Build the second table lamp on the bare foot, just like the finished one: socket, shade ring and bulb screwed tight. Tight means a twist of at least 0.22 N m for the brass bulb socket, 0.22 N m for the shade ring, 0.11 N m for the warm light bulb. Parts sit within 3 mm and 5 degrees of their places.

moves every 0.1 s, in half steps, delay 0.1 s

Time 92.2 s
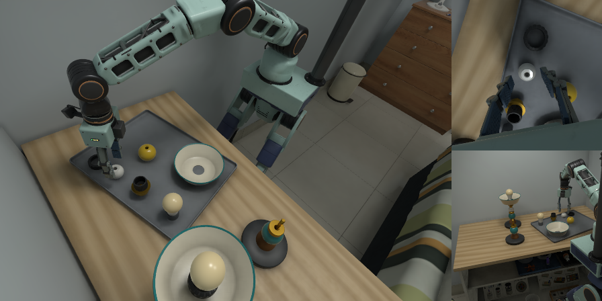C549 R442651355500600500500500600063e510548399

R500546500
R501532499
R501512499
R500504500
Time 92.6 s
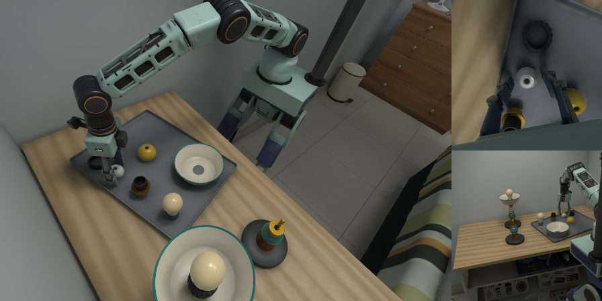C549 R442660355500600500500500600063e509553398

hold
R500500500500498500472
hold
hold
hold
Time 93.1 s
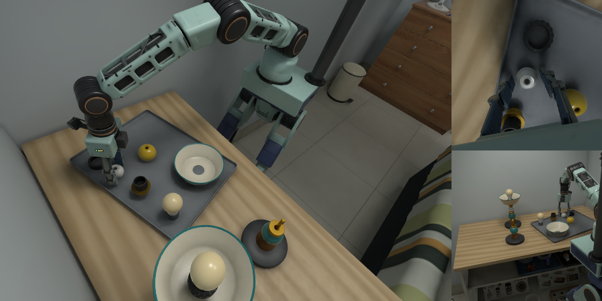C549 R442660354500600500499500600054e509553398

hold
hold
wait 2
R500488500
R500472500
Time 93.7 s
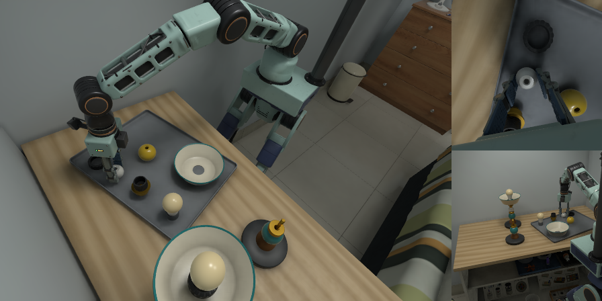C549 R442660354500600500499500600043e509553398

R504444499
R513424496
R536412485
R561414475
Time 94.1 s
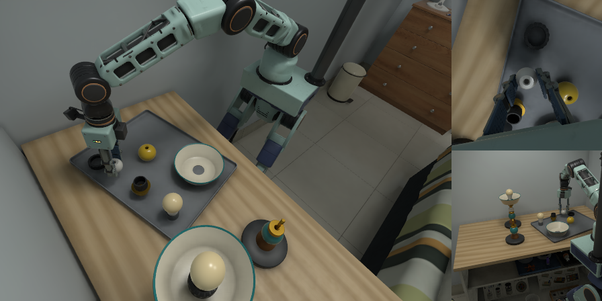C549 R443649354500600499499501600043e512546399

R584432464
R600454457
R606470454501502499500
R607472453
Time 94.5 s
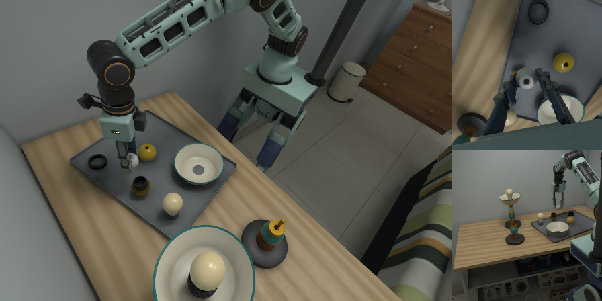C549 R460634347500600499499501600043e525531398

R609474454
R609474454
R606474454e565476493
R607474453
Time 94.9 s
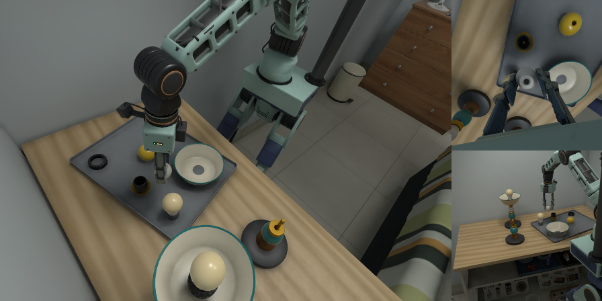C549 R484628337499600500500500600043e539523397

R610474453
R609474454
R609474454
R609476454
